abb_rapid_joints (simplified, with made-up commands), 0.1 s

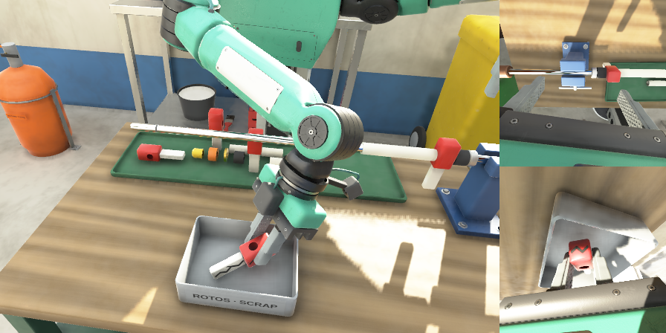R joints 89 -20 -105 37 -104 88 -72, 726 127 47, 28 -33 -90, 76 65 0, 27. L joints 140 71 -125 102 107 -99 28, 507 474 264, 0 0 -100, 0 -100 0, 110. Torso joints 546. Camera 1035 193 454, -76 -21 -62, -29 96 3
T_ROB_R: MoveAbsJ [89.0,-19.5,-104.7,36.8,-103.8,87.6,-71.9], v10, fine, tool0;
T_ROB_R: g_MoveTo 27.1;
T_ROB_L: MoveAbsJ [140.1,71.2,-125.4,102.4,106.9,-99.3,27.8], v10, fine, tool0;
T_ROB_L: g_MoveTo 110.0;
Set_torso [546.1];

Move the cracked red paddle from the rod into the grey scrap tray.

T_ROB_R: MoveAbsJ [87.7,-19.9,-105.3,35.8,-104.3,86.5,-72.0], v100, fine, tool0;
T_ROB_R: g_MoveTo 0.0;
T_ROB_L: MoveAbsJ [140.1,71.2,-125.4,102.4,106.9,-99.3,27.7], v10, fine, tool0;
